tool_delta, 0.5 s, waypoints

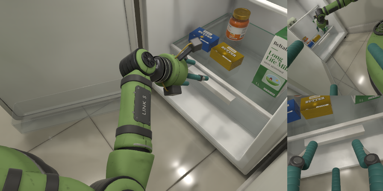R 121 468 440, 67 60 43, 68 -28 -67, 62. L -612 355 320, 99 7 -12, -13 13 -98, 102. Camera 774, -5 78 62, 100 6 0

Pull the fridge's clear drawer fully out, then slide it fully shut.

R468476601484537483500 L500500500
